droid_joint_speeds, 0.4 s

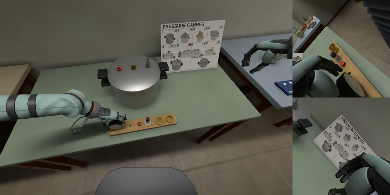R joints 52 105 -30 117 111 -68 46, 477 -360 311, 1 0 -100, 98 18 1, 23, tips 12 22 105, 18 57 105, 3 57 105. L joints 66 75 -79 129 89 -41 -2, 368 144 83, 0 1 -100, -18 98 1, 76, tips 13 5 104, 18 -83 106, 3 -83 105. Torso joints 207. Base. Head 0 45. Camera 161 -1 577, 58 0 -82, 0 -100 0

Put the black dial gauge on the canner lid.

[0.00, 0.00, 0.00, 0.00, 0.00, 0.00, 0.00, 0.72, 0.000, 0.000, 0.000, 0.000, 0.000, 0.000, 0.000, 0.000, 0.000, -0.05, -0.05, -0.02, -0.06, -0.03, 0.03, -0.07, 0.33, 0.000, -0.035, 0.000, 0.000, 0.029, 0.000, 0.000, 0.031, 0.000, 0.000, 0.000, 0.000, 0.000, 0.00, 0.00]
